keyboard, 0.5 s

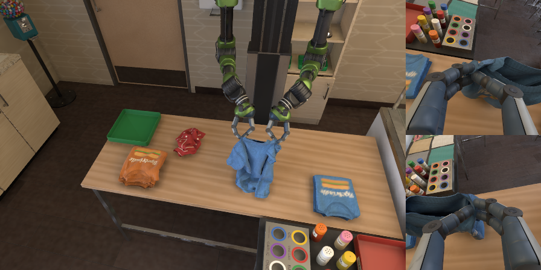R 121 893 818, -16 64 -76, -96 8 27, 0, tips 0 -7 141, 12 8 144, -12 9 144. L 268 892 784, -18 64 -75, -98 -8 17, 0, tips 0 5 141, 12 -6 144, -12 -6 144. Base. Camera 1190, -4 73 68, 100 6 0

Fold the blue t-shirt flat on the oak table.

R> d8 f41 w40 i1 L> d8 f41 w41 i1
